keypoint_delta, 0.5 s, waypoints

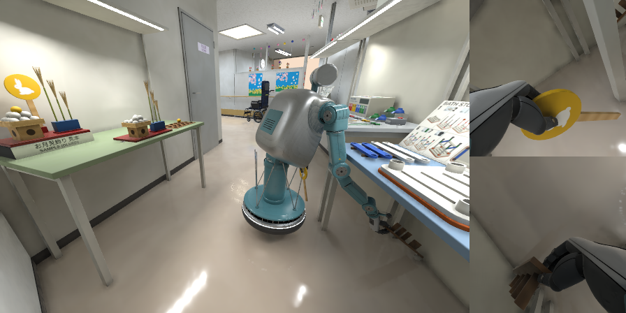R 909 791 792, 93 36 1, -36 93 -6, 7, tips 15 37 124, 21 59 125, 5 60 125. L 604 690 1366, 5 100 -3, -100 5 -8, 3, tips 16 -37 124, 21 -55 125, 4 -55 125. Base. Camera 1036, -1 37 93, 100 1 0

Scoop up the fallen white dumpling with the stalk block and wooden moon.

R472501505499504500504491501t503531484i499487495m500488495 L500500500504499500495500500t503477491i499516494m501507497
